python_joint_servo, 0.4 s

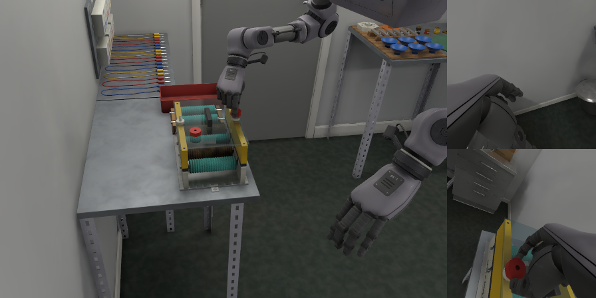R joints -34 19 132 37 -65 -36, 264 -248 182, 0 0 -100, 71 71 0, 16, tips 14 24 124, 22 67 125, 5 43 67, -12 41 58, -27 38 54. L joints -39 63 133 17 -50 51, 355 387 285, 0 0 -100, -100 0 0, 96, tips 15 12 123, 26 -105 124, 5 -106 125, -16 -106 122, -40 -102 103. Torso joints 717. Base. Camera 840 729 836, -39 -71 -58, -88 47 2
right.servo_j([-0.599, 0.340, 2.303, 0.642, -1.132, -0.621])
right.gripper.move(0.016)
right.move_thumb(0.014, 0.024, 0.124)
right.move_index(0.022, 0.067, 0.125)
right.move_middle(0.005, 0.043, 0.067)
right.move_ring(-0.012, 0.041, 0.058)
right.move_little(-0.027, 0.038, 0.054)
left.servo_j([-0.675, 1.092, 2.313, 0.290, -0.880, 0.891])
left.gripper.move(0.096)
left.move_thumb(0.015, 0.012, 0.123)
left.move_index(0.026, -0.105, 0.124)
left.move_middle(0.005, -0.106, 0.125)
left.move_ring(-0.016, -0.106, 0.122)
left.move_little(-0.040, -0.102, 0.103)
torso.move(0.717)
base.move(0.000, 0.000, 0.000)

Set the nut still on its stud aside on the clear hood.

right.servo_j([-0.456, 0.450, 2.236, 0.950, -1.375, -1.020])
right.gripper.move(0.001)
right.move_thumb(0.017, 0.038, 0.121)
right.move_index(0.021, 0.053, 0.121)
right.move_middle(0.005, 0.043, 0.064)
right.move_ring(-0.011, 0.042, 0.057)
right.move_little(-0.027, 0.039, 0.052)
left.servo_j([-0.675, 1.094, 2.312, 0.290, -0.878, 0.893])
